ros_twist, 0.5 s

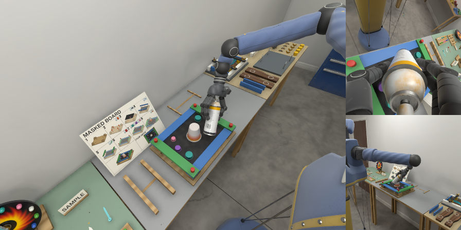R 555 -330 1094, -17 64 -75, 59 68 44, 58, tips 0 -41 177, 15 40 178, -15 39 178. Base. Camera 375 257 1773, 41 -53 -74, -83 -55 -7

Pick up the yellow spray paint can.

twist: {linear: {x: -0.015, y: 0.048, z: -0.004}, angular: {x: 0.06, y: 0.20, z: -0.17}}
gripper: {position: 0.043}
thumb: {thumb_x: 0.000, thumb_y: 0.000, thumb_z: 0.000}
index: {index_x: 0.000, index_y: 0.000, index_z: 0.000}
middle: {middle_x: 0.000, middle_y: 0.000, middle_z: 0.000}
cmd_vel: {linear: {x: 0.000, y: 0.000}, angular: {z: 0.000}}
